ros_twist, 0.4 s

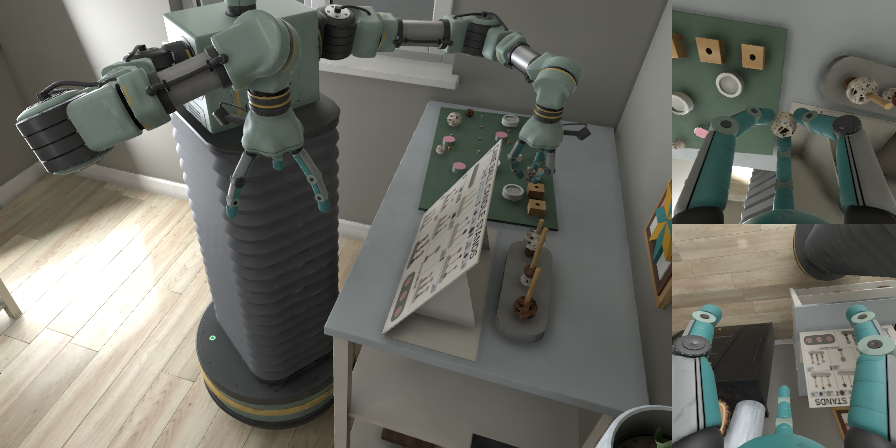R 424 -157 371, 0 0 -100, 0 100 0, 142, tips 0 -82 147, 71 41 147, -71 41 147. L 465 494 168, 0 0 -100, 98 -22 0, 25, tips 0 21 146, 18 -10 146, -17 -10 146. Base. Camera 1017 -458 857, -63 44 -65, 58 82 0

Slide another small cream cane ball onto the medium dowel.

right_twist: {linear: {x: 0.000, y: 0.000, z: 0.000}, angular: {x: 0.00, y: 0.00, z: 0.00}}
right_gripper: {position: 0.142}
right_thumb: {thumb_x: 0.000, thumb_y: 0.000, thumb_z: 0.000}
right_index: {index_x: 0.000, index_y: 0.000, index_z: 0.000}
right_middle: {middle_x: 0.000, middle_y: 0.000, middle_z: 0.000}
left_twist: {linear: {x: 0.198, y: -0.085, z: 0.112}, angular: {x: 0.01, y: 0.00, z: 0.17}}
left_gripper: {position: 0.010}
left_thumb: {thumb_x: 0.000, thumb_y: 0.000, thumb_z: 0.000}
left_index: {index_x: 0.000, index_y: 0.000, index_z: 0.000}
left_middle: {middle_x: 0.000, middle_y: 0.000, middle_z: 0.000}
cmd_vel: {linear: {x: 0.000, y: 0.000}, angular: {z: 0.000}}
